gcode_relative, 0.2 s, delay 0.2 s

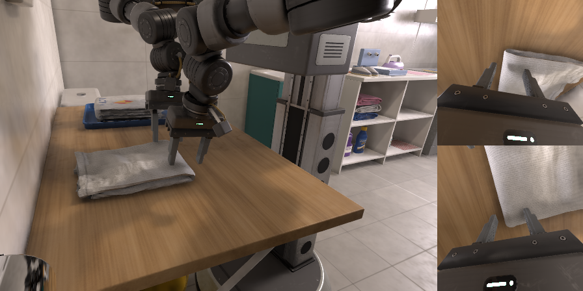R 408 -12 52, 13 25 -96, 99 -12 10, 56. L 422 128 52, 7 -27 -96, 99 -11 11, 56. Base. Camera 675 651 318, -50 -78 -37, -85 53 5

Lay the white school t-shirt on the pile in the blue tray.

T1 G91 G1 X-0.3 Y0.0 Z-7.6
T2 G91 G1 X-0.5 Y-0.3 Z-8.1
